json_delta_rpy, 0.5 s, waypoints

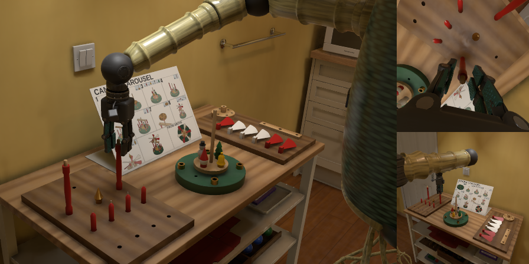R 804 -79 170, 0 0 -100, 99 13 0, 38. Base. Camera 143 893 752, 36 -84 -41, -91 -41 6

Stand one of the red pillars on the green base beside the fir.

{"arm": {"position": {"x": -0.6, "y": 0.4, "z": -6.0}, "rotation": {"roll": 0.0, "pitch": -0.1, "yaw": 0.0}}, "base": {"forward": 0.1, "left": 0.0, "turn_left": 0.0}}
